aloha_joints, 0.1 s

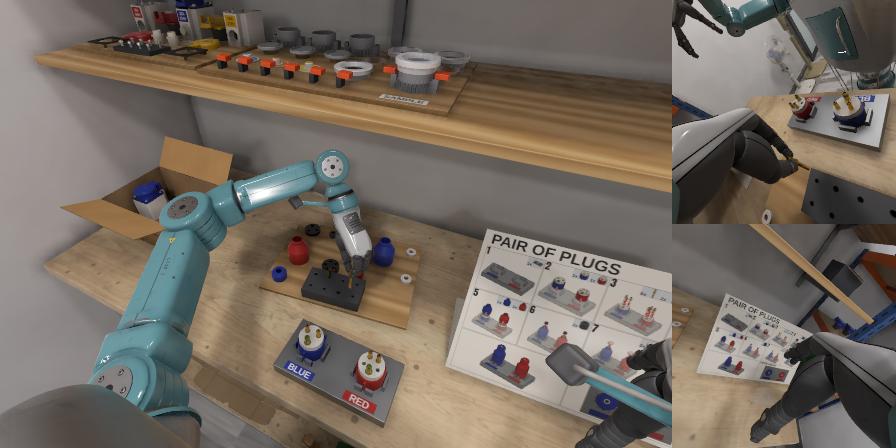R joints 116 21 -51 99 70 -113 66, 491 -75 342, 9 11 -99, 99 6 10, 96, tips 15 -12 123, 21 106 124, 4 106 125. L joints 114 65 -90 83 129 -90 -68, 483 338 145, 0 0 -100, 2 100 0, 0, tips 15 -36 124, 17 -55 125, 7 -44 64. Torso joints 244. Base. Camera 202 -31 668, 42 64 -65, 84 -55 0
[1.983, 1.134, -1.569, 1.454, 2.251, -1.565, -1.194, 0.00, 0.015, -0.036, 0.124, 0.017, -0.055, 0.125, 0.007, -0.044, 0.064, 2.027, 0.368, -0.895, 1.734, 1.228, -1.973, 1.155, 1.00, 0.015, -0.012, 0.123, 0.021, 0.106, 0.124, 0.004, 0.106, 0.125, 0.244, 0.000, 0.000, 0.000]

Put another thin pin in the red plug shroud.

[2.038, 1.156, -1.579, 1.679, 2.237, -1.421, -0.928, 0.00, 0.016, -0.045, 0.121, 0.018, -0.045, 0.121, 0.006, -0.044, 0.063, 2.033, 0.366, -0.893, 1.732, 1.230, -1.976, 1.155, 1.00, 0.015, -0.012, 0.123, 0.021, 0.106, 0.124, 0.004, 0.106, 0.125, 0.243, 0.000, 0.000, 0.000]
